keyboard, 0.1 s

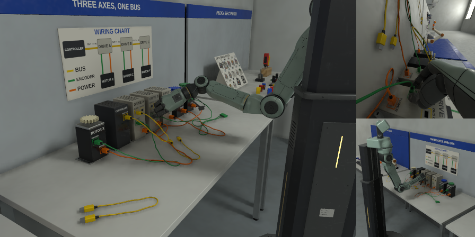R -105 424 1298, -71 57 41, -52 -4 -85, 5, tips 21 39 148, 24 72 151, 8 55 76, -14 51 68. Base. Camera 521, 0 32 95, 100 0 0

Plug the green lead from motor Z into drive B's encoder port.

> a2 w1 i1 q1 x5
